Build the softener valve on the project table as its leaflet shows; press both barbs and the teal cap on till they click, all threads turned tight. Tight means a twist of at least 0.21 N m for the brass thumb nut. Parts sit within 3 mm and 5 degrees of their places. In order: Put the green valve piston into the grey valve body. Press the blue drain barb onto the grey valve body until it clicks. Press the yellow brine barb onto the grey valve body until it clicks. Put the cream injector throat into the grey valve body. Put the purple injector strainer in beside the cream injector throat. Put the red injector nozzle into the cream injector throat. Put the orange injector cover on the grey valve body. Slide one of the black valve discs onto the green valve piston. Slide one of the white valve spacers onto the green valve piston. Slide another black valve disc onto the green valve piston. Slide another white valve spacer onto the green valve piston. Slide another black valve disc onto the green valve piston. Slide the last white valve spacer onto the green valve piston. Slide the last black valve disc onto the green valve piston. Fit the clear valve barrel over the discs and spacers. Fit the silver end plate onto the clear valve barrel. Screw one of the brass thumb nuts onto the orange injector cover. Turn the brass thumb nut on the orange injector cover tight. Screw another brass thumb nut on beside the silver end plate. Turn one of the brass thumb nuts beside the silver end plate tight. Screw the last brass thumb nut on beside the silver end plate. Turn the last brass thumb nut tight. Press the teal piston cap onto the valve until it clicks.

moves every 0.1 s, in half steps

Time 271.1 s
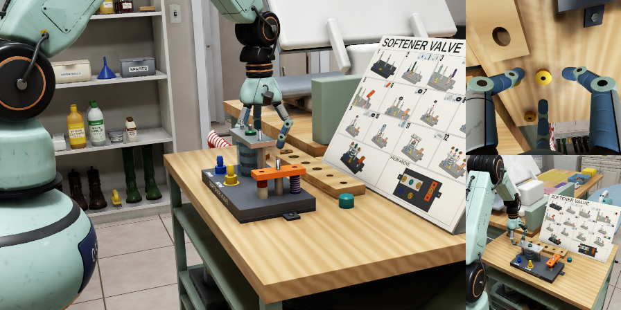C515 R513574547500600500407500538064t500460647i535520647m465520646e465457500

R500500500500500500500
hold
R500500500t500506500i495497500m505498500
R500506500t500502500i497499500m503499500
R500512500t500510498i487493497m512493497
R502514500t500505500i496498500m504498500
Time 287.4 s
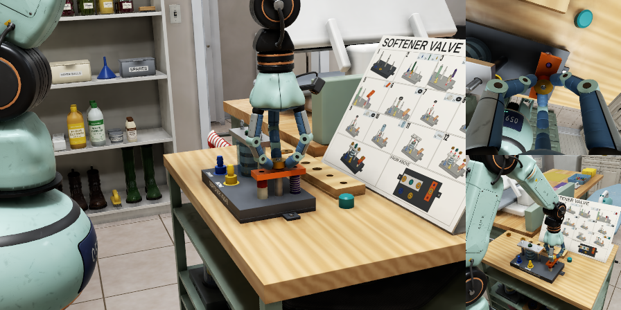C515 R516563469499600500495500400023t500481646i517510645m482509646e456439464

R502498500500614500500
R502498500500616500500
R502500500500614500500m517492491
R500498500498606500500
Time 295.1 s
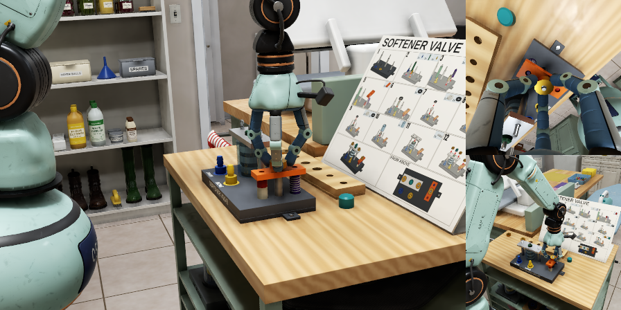C515 R517563469500600501407500464023t500481646i517510646m482510646e456439464

R500498500500500500500t500507497i490497496m511495495
Rt500505498i492497497m509496497
Rt500502499i497499499m503498499
R498500500500496500500t500499500i501500500m499500500
R498500500500494500500t500497500i502501500m498501500
R500500500500486500500t500497500i503502500m497502500
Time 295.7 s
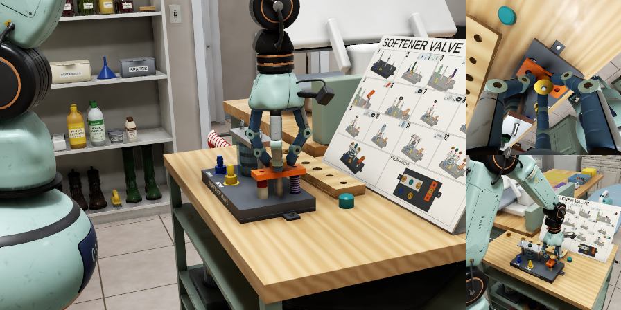C515 R517563469500600501408500460028t500479646i519511646m480510646e456439464

R500500500500450500500
R500500500500412500500t500498500i501501500
R500500500500392500500t500498500i501501500m499501500
R500500500500392500500t500498500
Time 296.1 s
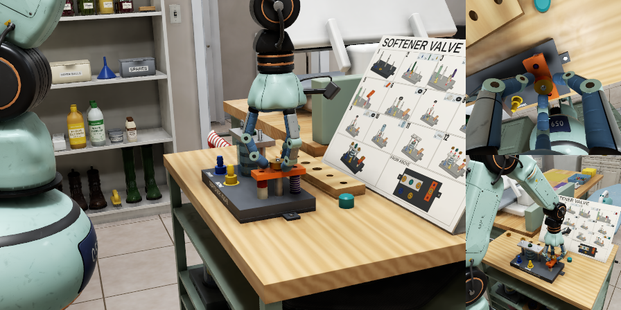C515 R517563469500600500452500412033t500476646i521513646m478512646e456439464

R500500500500392500500i501500500
R500500500500392500500t500499500m500501500
R500500500500390500500
R500500500500388500500
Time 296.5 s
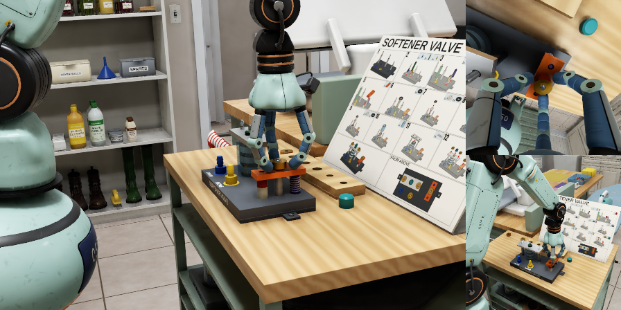C515 R517563469500600500531500405034t500475646i522512646m478513647e456439464

R500500500500388500500
R500500500500390500500
R500500500500390500500
R500500500502390500500
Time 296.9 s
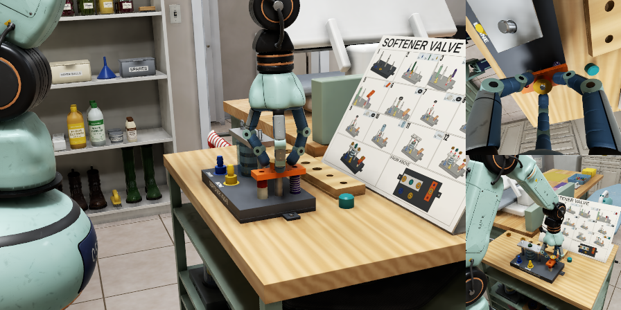C515 R517563469500600500591500458034t500475646i522512646m478513647e456439464

R500500500502388500500
R500500500500390500500
R500500500500392500500
R500500500500392500500
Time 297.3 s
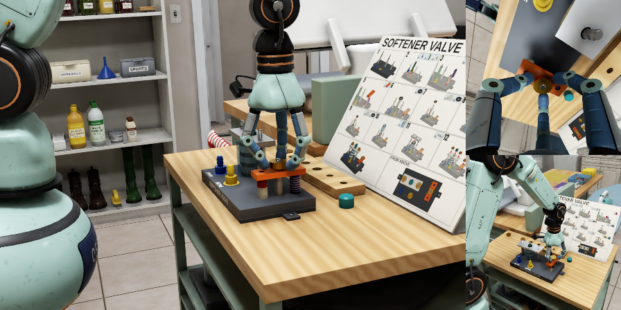C515 R516563469500600501592500539034t500475646i522512646m478513647e456439464

R500500500500390500500
R500500500500390500500
R500500500500390500500
R500500500500390500500
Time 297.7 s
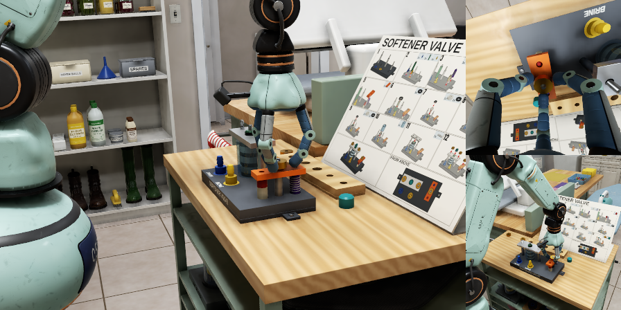C515 R516563469500600500534500594034t500475646i522512646m478513647e456439464

R500500500500392500500
R500500500500390500500
R500500500500390500500
R500500500500396498500
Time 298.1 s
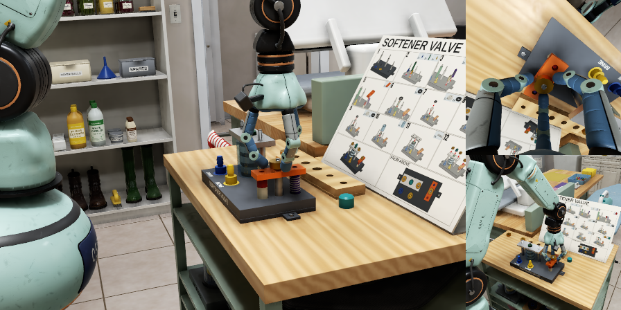C515 R517563469500600500455500589034t500475646i522512646m478513647e456439464

R500500500500434498500
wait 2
R500500500500500500500
hold
Rt500505500i496498500m504497500
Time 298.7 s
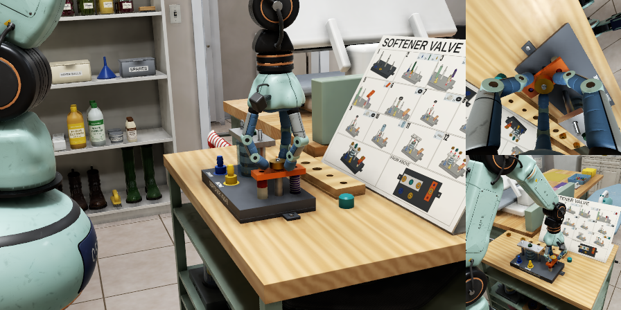C515 R517563469500600500438500579034t500475646i522512646m478513647e455439464

R500500500500502500500t500509500
R500500500500506500500t500504500m504497500
R500500500500510500500i496498500m504498500
R500500500500514500500t500498500i501500500m505498500
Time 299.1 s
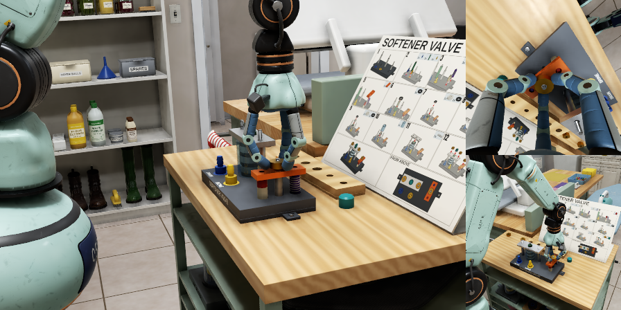C515 R517563469500600500443500582026t500479646i519511647m482510647e455439464

R500500500500524500500t500507497i492496496m508496496
R500500500500538500500t500520491i478488487m521487486
R500500500500568502500t500524488i472485482m526484481
R500500500500596502500m524484483
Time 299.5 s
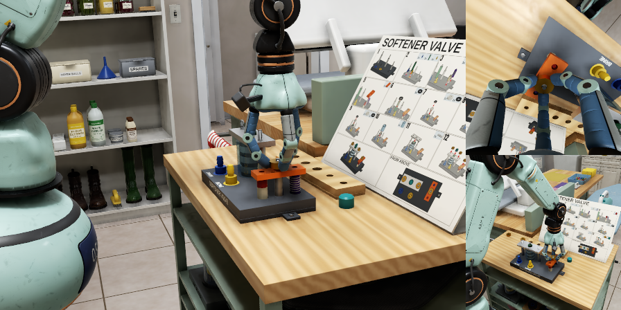C515 R517563469500600500470500595022t500481646i518510646m484509646e456439464

R498500502500608500500t500523487i472485481m526484481
R498498502500608500500t500525485i469483477m529483478
R500500502500612500500t500528483i466481474m532482474
R500500502500610500500t500529482i466480473m534482473
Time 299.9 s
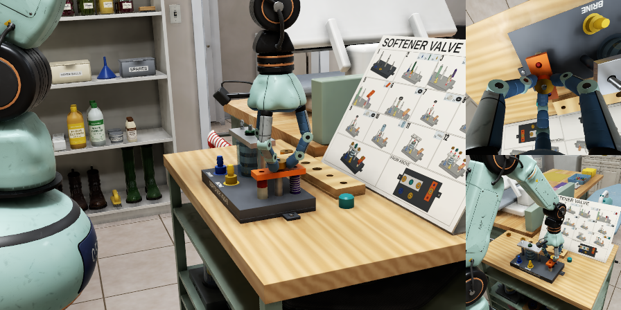C515 R516563469500600500559500581021t500482646i517510645m484508645e456439464

R500498502500610500500
R502498502500608500500
R502498502500610500500
R502498502500608498500
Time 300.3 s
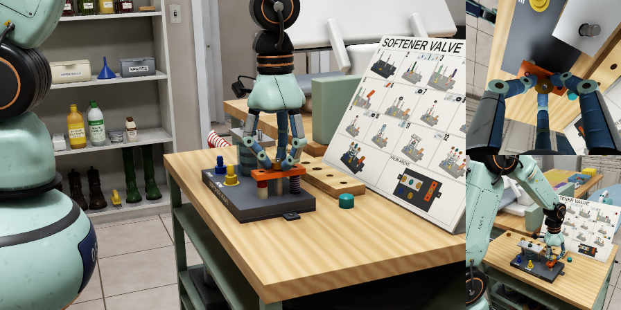C515 R516563469499600500599501513021t500482646i517509645m484508645e456440464

R502498502500610498500
R504498504500606500500
R504498502500586500500
R504498502500562498500
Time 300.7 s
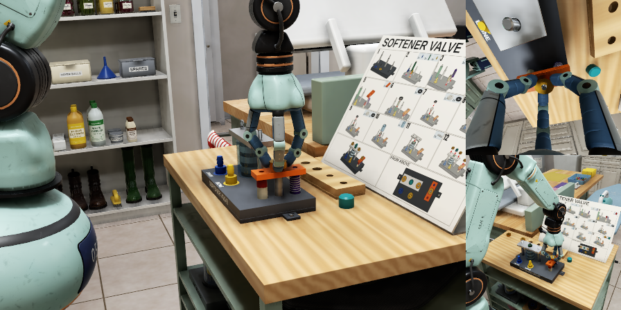C515 R516563469499600500587501451021t500482646i517509645m484508645e456440464

R504498502500554498500
R504498502500552500500
R506498502500550500500
R506498502500548498500
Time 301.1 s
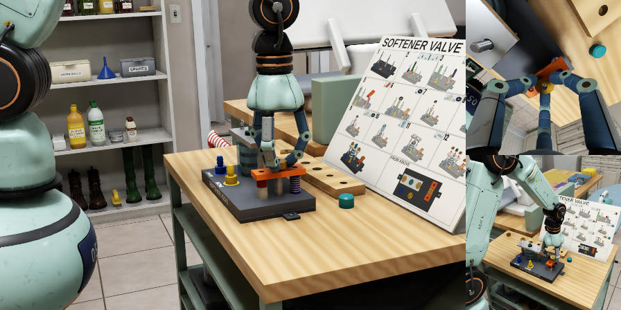C515 R516563469499600500558501418021t500482646i519506645m487512645e456439464

R506498500500536498500i463484473m530477474
R504498500500524500500i463486473m530475473
R504498500500518500500i463488474m529474473
R504498500500518498500i462490474m529473473
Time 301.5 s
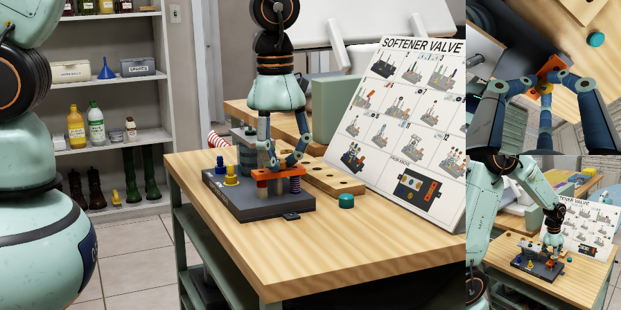C515 R516563469499600501541501409021t500482645i519503645m487513645e456440464

R504498500500518498500
R504498500500518500500i462492474m527471473
R504498500500530500500
R502498500500542498500t501529482i461494474m526469472
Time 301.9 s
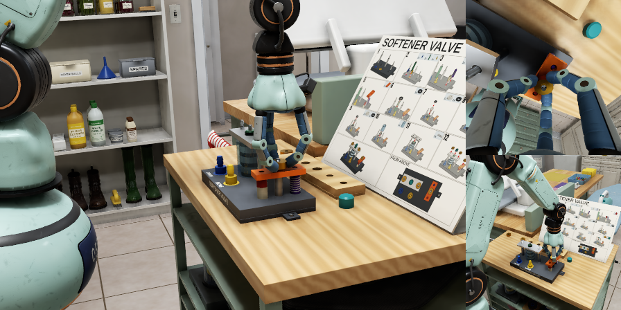C515 R516564470499600501523501403021t500482645i519502645m488514645e456440464

R502498500500536498500
R502498500500524500500t501529482i460495474m525467472
R502498498500520500500
R500500500500494500500t501528482i460497474m525465471
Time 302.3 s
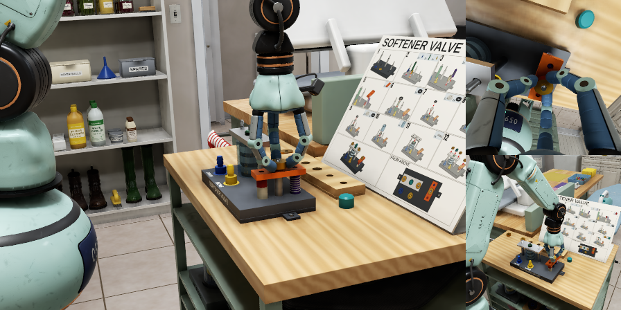C515 R516564470500600501508501400021t500483645i518502645m488514645e456440464

hold
Rt501528482i460498474m525464471
Rt501528482i460498474
Rt501528482i460499474m525463470
Rt501517492i474497487m519477485
R498500500500500500500t500502499i497500499m502498499
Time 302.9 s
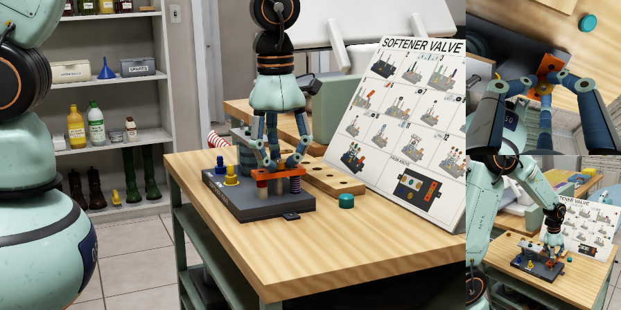C515 R516563470500600500514501401021t500482645i518504645m486514646e456440464

Rt500498500i502501500m499501500
Rt500496500i503502500m497501500
R500494500t500492500i505506500m492501500
R500478500t500491501i505508501m490501501
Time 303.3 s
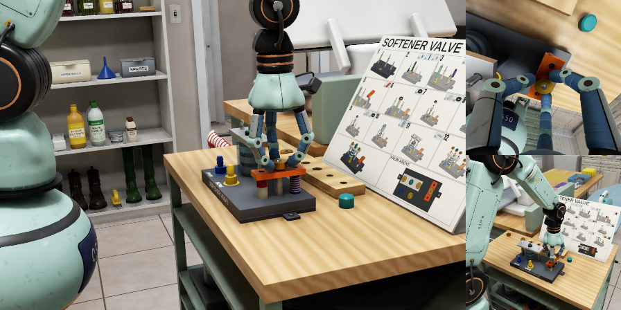C515 R516562470500600500514501401032t500476646i523507645m482516646e455439464

R502458504500492500500t500494501i504509501m492500501
R502436514500474500500i501505501m496499501
R505428530500448500500
R507440546500420500500i500501500m499499500
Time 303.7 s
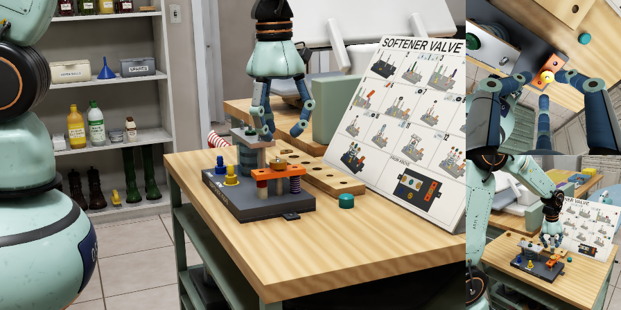C515 R517551473500600500535500406041t500472647i525513646m476515647e448436465

R508458558500402500500
R510472566500392500500
R510484568500392500500
R510490570500394500500
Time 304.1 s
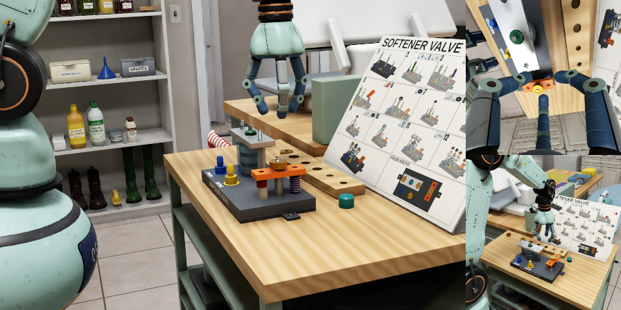C515 R519543489500600500594500466041t500472647i525514646m475515647e447436468

R510494572500392500500
R512496572502390500500
R512498572502390502500
R510498572500392500500
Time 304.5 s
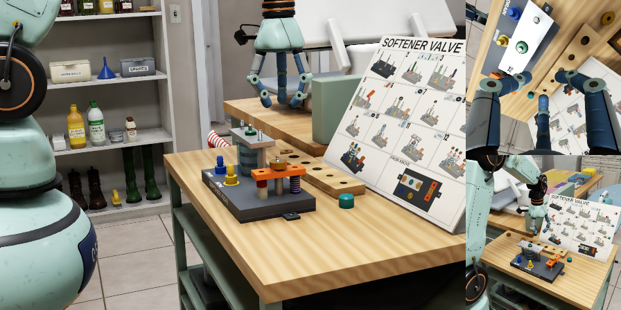C515 R521543504500600500588500547041t500472647i525514646m475515647e451438473

R510498572500394500500
R508496570500394500500
R510498570502392500500
R510498570502394500500
